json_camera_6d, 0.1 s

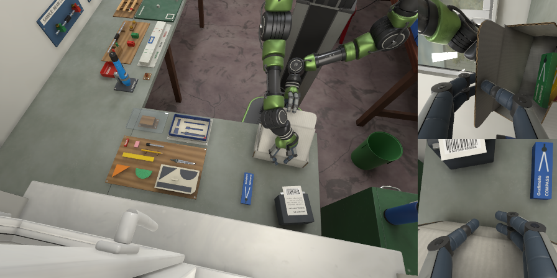R 317 95 960, 1 76 65, -100 -2 4, 27, tips 0 -22 146, 12 21 147, -12 22 146. L 350 -113 938, -24 79 -57, -1 59 81, 0, tips 0 -2 141, 12 -17 145, -12 -17 145. Base. Camera 974, -3 -46 -89
{"right": {"position": [0.317, 0.095, 0.960], "rotation": [-0.041, 0.645, -0.763, -0.999, -0.020, 0.037], "gripper": 0.027, "thumb": [0.000, -0.022, 0.146], "index": [0.012, 0.021, 0.147], "middle": [-0.012, 0.022, 0.146]}, "left": {"position": [0.350, -0.113, 0.938], "rotation": [-0.971, -0.196, 0.135, -0.006, 0.586, 0.810], "gripper": 0.000, "thumb": [0.000, -0.002, 0.141], "index": [0.012, -0.017, 0.145], "middle": [-0.012, -0.017, 0.145]}, "base": [0.000, 0.000, 0.000]}

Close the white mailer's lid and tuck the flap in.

{"right": {"position": [0.317, 0.093, 0.963], "rotation": [-0.039, 0.648, -0.761, -0.999, -0.018, 0.036], "gripper": 0.028, "thumb": [0.000, -0.023, 0.145], "index": [0.012, 0.022, 0.147], "middle": [-0.012, 0.022, 0.146]}, "left": {"position": [0.349, -0.102, 0.955], "rotation": [-0.969, -0.205, 0.135, -0.045, 0.689, 0.724], "gripper": 0.000, "thumb": [0.000, -0.014, 0.134], "index": [0.012, -0.001, 0.139], "middle": [-0.012, -0.002, 0.139]}, "base": [0.000, 0.000, 0.000]}
